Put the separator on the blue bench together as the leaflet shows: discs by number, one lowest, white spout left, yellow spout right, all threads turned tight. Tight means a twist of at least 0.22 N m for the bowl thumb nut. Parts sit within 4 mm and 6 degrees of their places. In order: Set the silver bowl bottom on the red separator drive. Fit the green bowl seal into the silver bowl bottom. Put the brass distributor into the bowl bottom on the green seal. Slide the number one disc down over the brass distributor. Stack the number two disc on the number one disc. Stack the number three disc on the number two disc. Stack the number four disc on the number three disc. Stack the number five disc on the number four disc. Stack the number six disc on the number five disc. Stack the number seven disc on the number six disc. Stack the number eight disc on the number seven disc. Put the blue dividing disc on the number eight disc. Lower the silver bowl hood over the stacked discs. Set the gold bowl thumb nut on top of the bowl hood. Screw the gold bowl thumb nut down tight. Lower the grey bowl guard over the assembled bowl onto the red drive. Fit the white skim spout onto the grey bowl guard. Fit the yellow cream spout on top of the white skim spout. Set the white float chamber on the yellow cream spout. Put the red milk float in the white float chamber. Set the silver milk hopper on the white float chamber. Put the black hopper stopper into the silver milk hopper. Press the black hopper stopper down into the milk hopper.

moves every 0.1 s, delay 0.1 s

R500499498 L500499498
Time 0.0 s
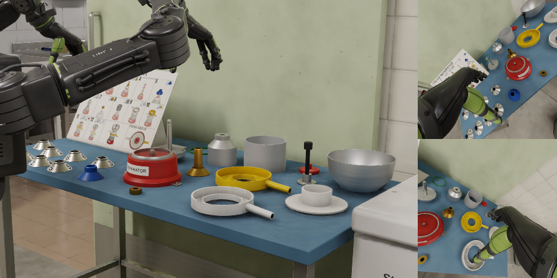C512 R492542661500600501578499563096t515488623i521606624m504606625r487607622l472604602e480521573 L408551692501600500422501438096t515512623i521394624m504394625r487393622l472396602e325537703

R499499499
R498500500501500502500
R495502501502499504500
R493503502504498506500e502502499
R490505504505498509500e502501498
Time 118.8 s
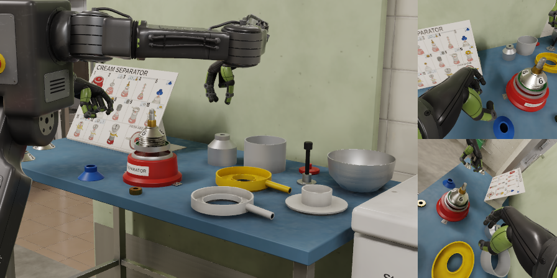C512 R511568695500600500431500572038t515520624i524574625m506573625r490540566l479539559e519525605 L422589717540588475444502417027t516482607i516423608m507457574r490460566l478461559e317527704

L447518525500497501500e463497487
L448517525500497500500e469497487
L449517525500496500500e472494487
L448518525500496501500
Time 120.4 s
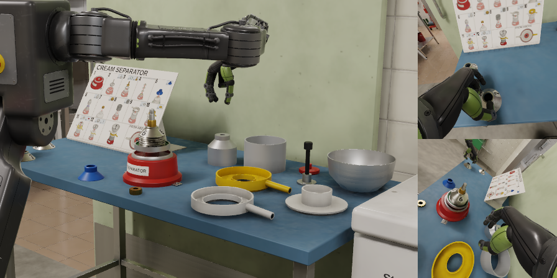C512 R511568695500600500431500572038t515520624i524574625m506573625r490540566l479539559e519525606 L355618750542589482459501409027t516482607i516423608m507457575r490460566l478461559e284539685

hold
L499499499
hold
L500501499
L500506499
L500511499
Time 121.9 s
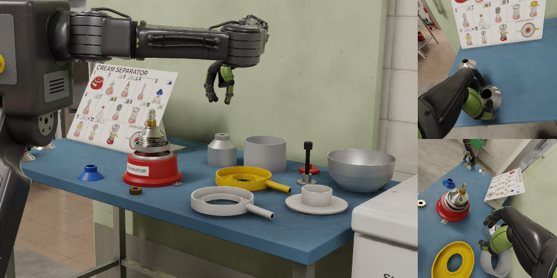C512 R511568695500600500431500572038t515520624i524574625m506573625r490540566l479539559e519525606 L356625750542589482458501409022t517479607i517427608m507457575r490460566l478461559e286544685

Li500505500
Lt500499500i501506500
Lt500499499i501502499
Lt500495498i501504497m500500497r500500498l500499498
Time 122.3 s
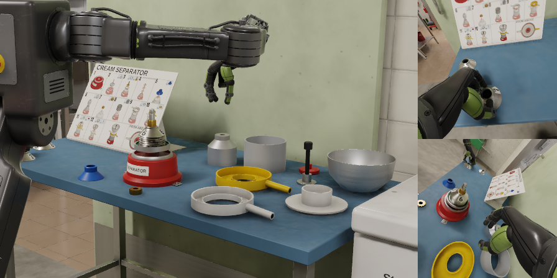C512 R511568695500600500431500572038t515520624i524574625m506573625r490540566l479539559e519525606 L356625750542589482459501409018t517478607i517432609m507457575r490460566l478461559e286544685

Lt500492497i501507496r500500497l501500497
Lm500500497l501499497
Lt500492497i501510496m500500497r500500497l501499497
Lm500500497r500500497
Lm500500497r500500497l500500498
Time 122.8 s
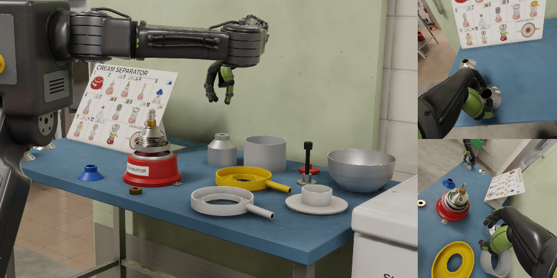C512 R511568695500600500431500572038t515520624i524574625m506573625r490540566l479539559e519525606 L356625750542589482459501409018t517477607i517431608m507457571r490460562l479460556e286544685

Lm500500497r500500497l500500498
hold
Lm500500497r500499497l500499498
hold
L500499499
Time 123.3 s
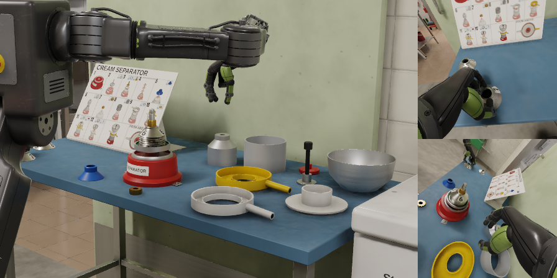C512 R511568695500600500431500572038t515520624i524574625m506573625r490540566l479539559e519525606 L356625750542589482458501409018t517477607i517431608m507456566r490459558l479459552e286544685

Lm500499498r499499499l500499499
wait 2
L500492499
L500483499
L502470499500501500500
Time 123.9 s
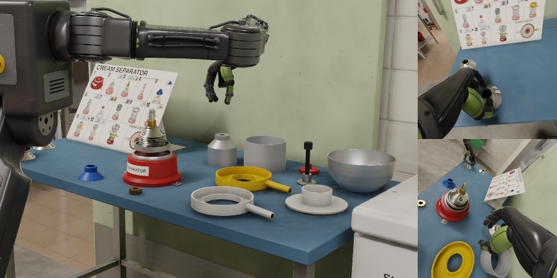C512 R511568695500600500431500572038t515520624i524574625m506573625r490540566l479539559e519525606 L356623750542589482458501409018t517477607i517431608m507456563r490458556l478458551e286543685

L507461496500502500500e495473504
L522462488500503500500e500471507
L539470479500503501500e509470513
L548475475500503501500
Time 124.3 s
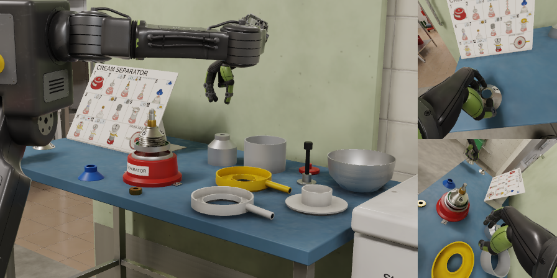C512 R511568695500600500431500572038t515520624i524574625m506573625r490540566l479539559e519525606 L363608746541589481455501410018t517477607i517431608m507456563r490458556l478458551e284532686

L550476475499503500500
L550476475499502500500
L549477474500502500500
L549476475500503499500
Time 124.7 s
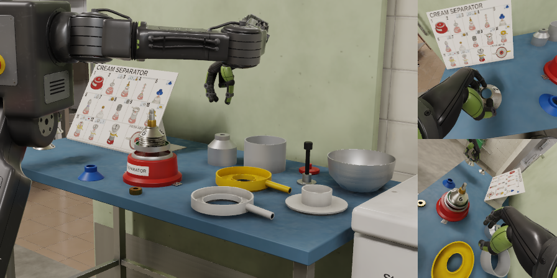C512 R511568695500600500431500572038t515520624i524574625m506573625r490540566l479539559e519525606 L385598735540589478451500413018t517477607i517431608m507456563r490458556l478458551e291522693

L549477475500503499500
L550476475500503499500
L549476474500503500500
L549477474500503500500
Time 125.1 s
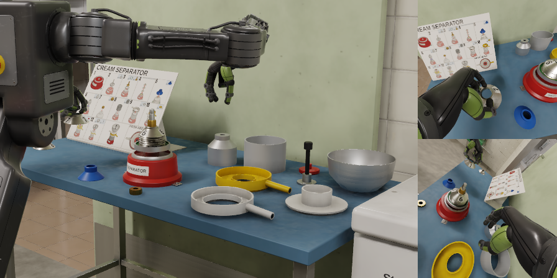C512 R511568695500600500431500572038t515520624i524574625m506573625r490540566l479539559e519525606 L407588725540589476447501415018t517477607i517431608m507456563r490458556l478458551e302523699

L549477475500503499500e539493514
L549476474500503499500e544491512
Re500498501 L549475475500503499500e545490509
L548477475500503500500e548489506
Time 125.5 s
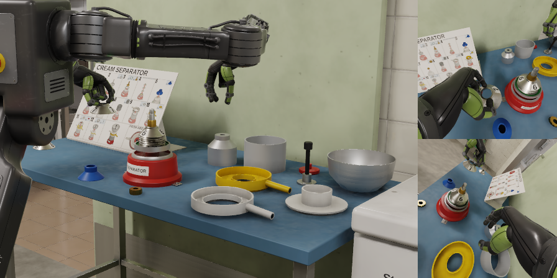C512 R511568695500600500431500572038t515520624i524574625m506573625r490540566l479539559e519525606 L430578713539589474443501418018t517477607i517431608m507456563r490458556l478458551e319520704

L548477474500503500500e548491503
L548475474500503499500e550488499
L547477475500503499500
L543485477500503500500
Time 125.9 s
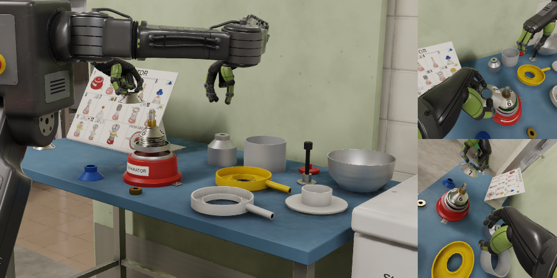C512 R511568695500600500431500572038t515520624i524574625m506573625r490540566l479539559e519525605 L452568703537588472439501421018t517477607i517431608m507456563r490458556l478458551e340515706

L535493481500503499500
L520512489500503499500
L506526496
L498525500e503515500
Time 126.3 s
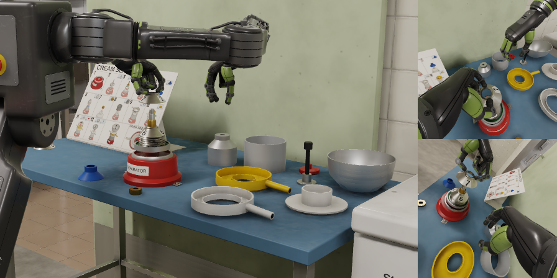C512 R512568694500600500431500572038t515520624i524574625m506573625r490540566l479539559e519525606 L465570696536588470436501423018t517477607i517431608m507456563r490458556l478458551e355516704

L497516500e503509500
L499508499e503504499
L499504498e504501499
L499500499e502502500
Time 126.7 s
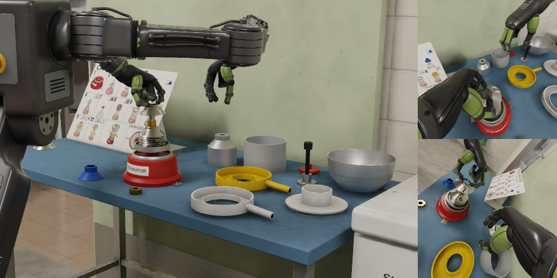C512 R511568695500600500431500572038t515520624i524574625m506573625r490540566l479539559e519524605 L465577696537588470436501423018t517477607i517431608m507456563r490458556l478458551e356520704

hold
hold
hold
hold
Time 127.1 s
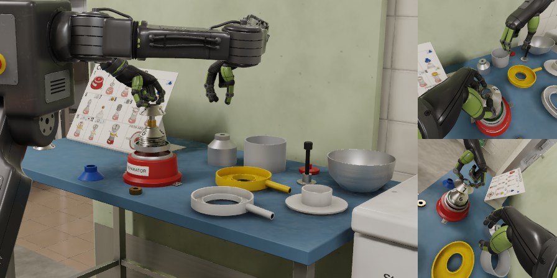C512 R511568695500600500431500572038t515520624i524574625m506573625r490540566l479539559e519525605 L465577696537588471436501423018t517477607i517431608m507456563r490458556l478458551e356521704

hold
L498499499
hold
L498499499
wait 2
L498505499
L497511499
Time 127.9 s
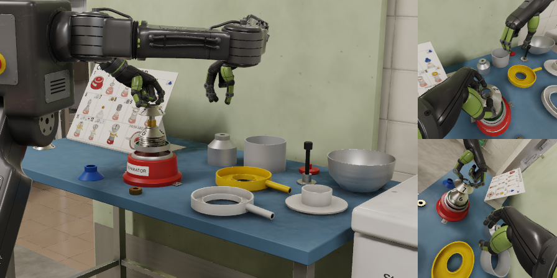C512 R511568695500600500431500572038t515520624i524574625m506573625r490540566l479539559e519525605 L464577696537588471436501423018t517477607i517431608m507456563r490458556l478458551e355521704

L497517499
L498519499
L499519499
L499516499
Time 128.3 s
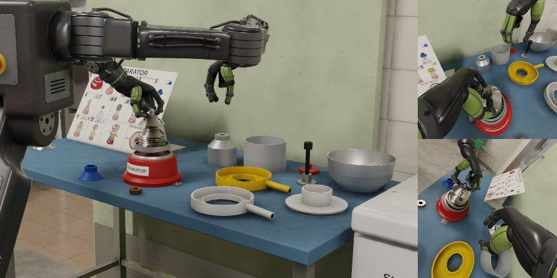C512 R511568695500600500431500572038t515520624i524574625m506573625r490540566l479539559e519525605 L464585696536588470435501424018t517477607i517431608m507456563r490458556l478458551e355526704

L499512499
L499508499e503501499
Le504500499
hold
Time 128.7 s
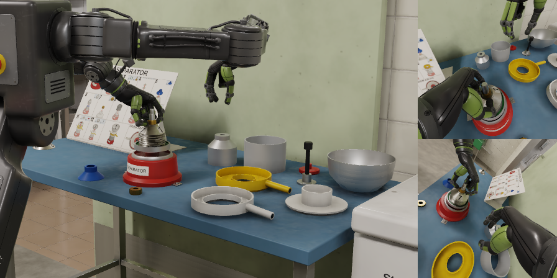C512 R511568695500600500431500572038t515520624i524574625m506573625r490540566l479539559e519525605 L464590696536588470435501424018t517477607i517431608m507456563r490458556l478458551e356530703

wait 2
Lt500496499i501505499
L498498500t500500499i500501500
L498497500t500502500i500498500
L499495499t499505500i499495499
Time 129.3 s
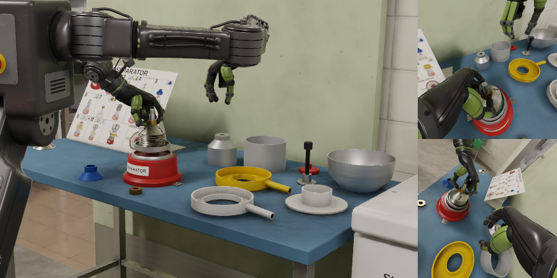C512 R511568695500600500431500572038t515520624i524574625m506573625r490540566l479539559e519525605 L464590696536588470436501424018t517477607i517431609m507456563r490458556l478458551e356530703

L499491499t499504500i499494499m500500502r500501501l500501501
L499486499i499494500m500501506r500500502l500500503
L498474499t500502500m500502507r500501506l500501504
L497465499m500501507r500501504l501503504e499475502
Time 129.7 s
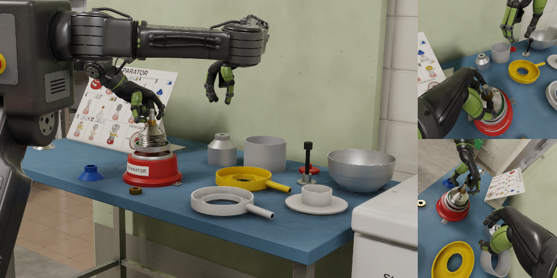C512 R511568695500600500431500572038t515520624i524574625m506573625r490540566l479539559e519525605 L464587696537588471436501423025t516481607i516425608m507456566r490459557l478459552e356528703

L492472505500497501500m500500505l501502504
L485486511500494501500r500500502l501501503
L474500522500492500500r500500502
L463510532500490499500r500500502l500500502
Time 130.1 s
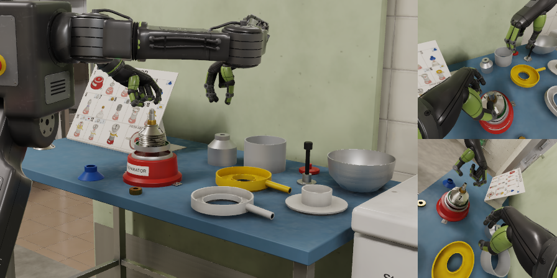C512 R511568694500600500431500572038t515520624i524574625m506573625r490540566l479539559e519525606 L461576699537589472439501421027t517483607i516423608m507457573r490460562l478461557e352520704

L457515538500488500500r500500502e464510504
Re500500502 L456515539500488500500m500500501r500500502e464507502
L457514538501488500500r500500502e464508500
L456517537500488500500e465511498
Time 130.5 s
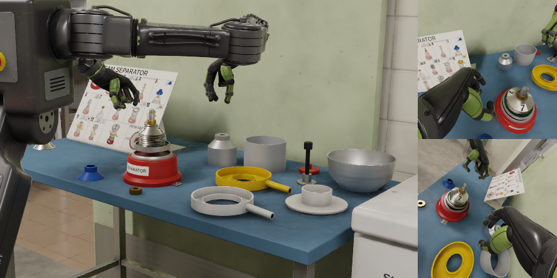C512 R511568695500600500431500572038t515520624i524574625m506573625r490540566l479539559e519524606 L444581715542588479453501412028t517483607i516423608m507457574r490460565l478461559e337523706

L456513539500488500500e468506497
L455517539500487500500e471507496
L456515539501487500500
L457514539501488500500
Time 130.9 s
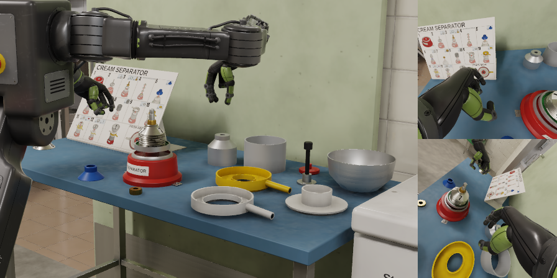C512 R511568695500600500431500572038t515520624i524574625m506573625r490540566l479539559e519525605 L425589732545588487471501404028t517483607i516423608m507457574r490460566l478461559e322527705

L457515539500488500500
L456515538500488500500e481504494
L456515538500487500500e485502495
L457514539500487500500
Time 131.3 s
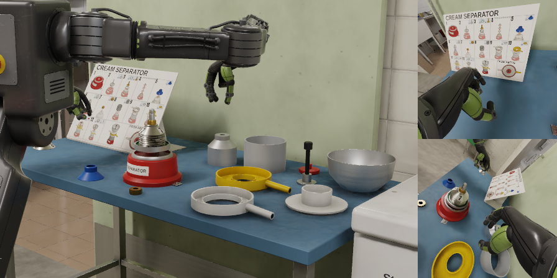C512 R511568695500600500431500572038t515520624i524574625m506573625r490540566l479539559e519525605 L406596750546588496489501401028t517483607i516423608m507457574r490460566l478461559e312531702

L457515538500488500500
L456515539501488500500
L456516538501488500500e498507498
L457515538500487500500e503505500
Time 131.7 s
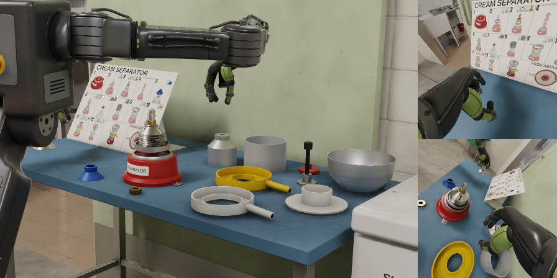C512 R511568695500600500431500572038t515520624i524574625m506573625r490540566l479539559e519525605 L387603767546588504507501400028t517483607i516423608m507457574r490460566l478461559e307534700

L457515538500487500500e507507501
L460515536500488500500e510509501
L468515528501490500500e512511502
L477517519501492501500
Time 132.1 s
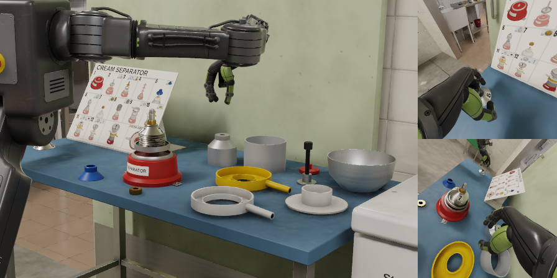C512 R511568695500600500431500572038t515520624i524574625m506573625r490540566l479539559e519525605 L369610785545588513526501403028t517483607i516423608m507457574r490460566l478461559e309536700

L488516510500495501500
L496513502500498500500
L500507499
L499503499
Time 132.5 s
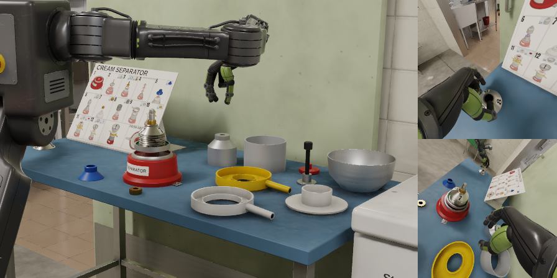C512 R511568695500600500431500572038t515520624i524574625m506573625r490540566l479539559e519525605 L362617790543589516533501406028t517483607i516423608m507457574r490460566l478461559e313541700

hold
hold
hold
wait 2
L501499498
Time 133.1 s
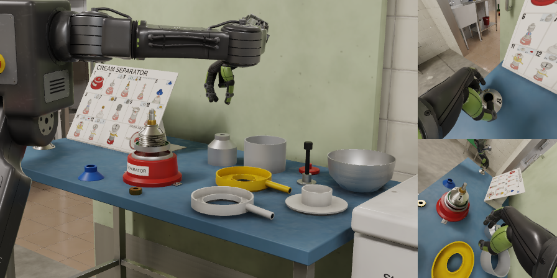C512 R511568695500600500431500572038t515520624i524574625m506573625r490540566l479539559e519525605 L362618790543589517533501406028t517483607i516423608m507457574r490460566l478461559e314542700

hold
hold
hold
L499505499
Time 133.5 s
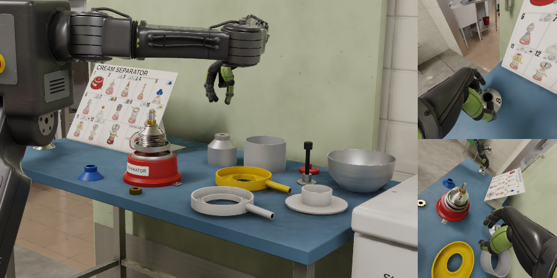C512 R511568695500600500431500572038t515520624i524574625m506573625r490540566l479539559e519525605 L363618790543589517533502406028t517483607i516423608m507457574r490460566l478461559e314542700

L500511499
L500513499
L499510499
L499505499
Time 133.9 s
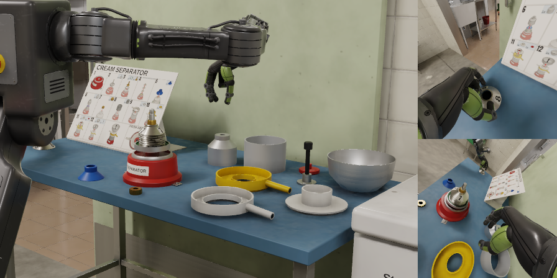C512 R511568695500600500431500572038t515520624i524574625m506573625r490540566l479539559e519525605 L363623790543589516533501406028t517483607i516423608m507457574r490460566l478461559e316545700

hold
L499499498
Lt500494500i501505500
hold
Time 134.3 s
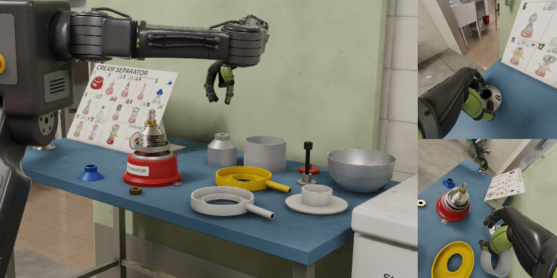C512 R511568695500600500431500572038t515520624i524574625m506573625r490540566l479539559e519525605 L363624790543589517533502406027t517483607i516423608m507457574r490460566l478461559e317546700

Li501505500
Li500505500
Li500505500
Li500505500
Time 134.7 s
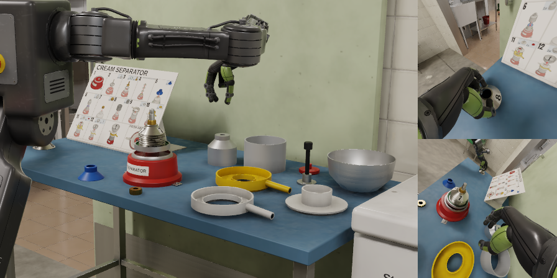C512 R511568695500600500431500572038t515520624i524574625m506573625r490540566l479539559e519525605 L363624790543589517533501406018t517477607i517431608m507457574r490460566l478461559e317546700

Lt500501499i500501499
Lt500497498i500503498m500500499r500500499l501500499
Lt500493498i501505497m500500497r500500497l501500497
Lt500492498i501508497
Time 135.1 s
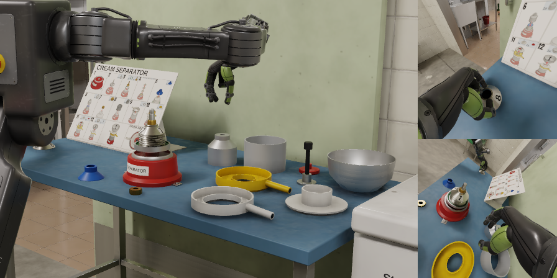C512 R511568695500600500431500572038t515520624i524574625m506573625r490540566l479539559e519525605 L363624790543589517533501406018t517477606i517431608m507457574r490460565l479461559e317546700

Lm500500497r500500497l501500497
Lt501492497i502510496m500500497r500500497
Lm500500497l501499498
Lm500500497r500500497l500500498
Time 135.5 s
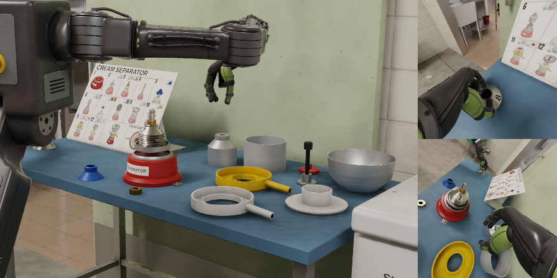C512 R511568695500600500431500572038t515520624i524574625m506573625r490540566l479539559e519525605 L363624790543589517533501406017t517477607i517431608m507457570r490460561l479461555e317546700

hold
L499498499m500500497r500499497l500500498
L499491499
L500483498m500500497r500499498l500499498
L506477493500501499500
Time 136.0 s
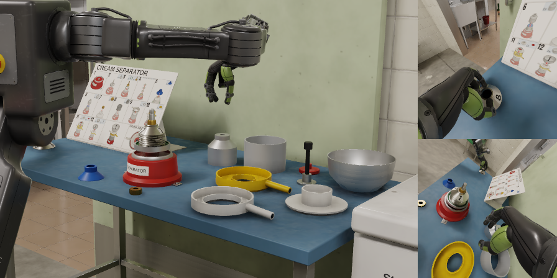C512 R511568695500600500431500572038t515520624i524574625m506573625r490540566l479539559e519525605 L363623790543589517533502406017t517477607i517431608m507457566r490459558l479460553e316545700

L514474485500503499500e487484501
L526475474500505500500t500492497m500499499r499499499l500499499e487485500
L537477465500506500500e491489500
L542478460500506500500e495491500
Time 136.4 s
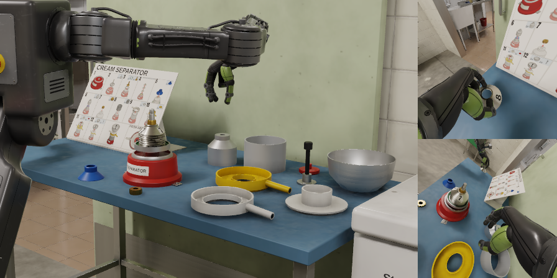C512 R511568695500600500431500572038t515520624i524574625m506573625r490540566l479539559e519525605 L370613784544588515529501404018t517477607i517431608m507456564r490459557l478459551e310539700

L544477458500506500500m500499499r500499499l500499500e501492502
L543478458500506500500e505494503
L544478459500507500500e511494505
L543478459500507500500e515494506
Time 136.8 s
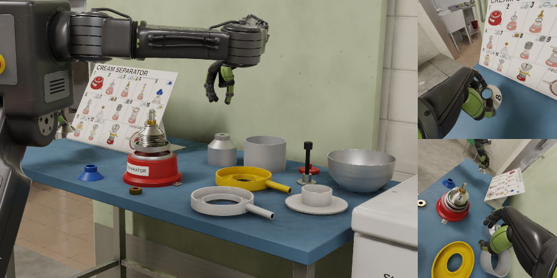C512 R511568695500600500431500572038t515520624i524574625m506573625r490540566l479539559e519525605 L389603766545588511521502402018t517477607i517431608m507455563r490458556l478458551e309535700

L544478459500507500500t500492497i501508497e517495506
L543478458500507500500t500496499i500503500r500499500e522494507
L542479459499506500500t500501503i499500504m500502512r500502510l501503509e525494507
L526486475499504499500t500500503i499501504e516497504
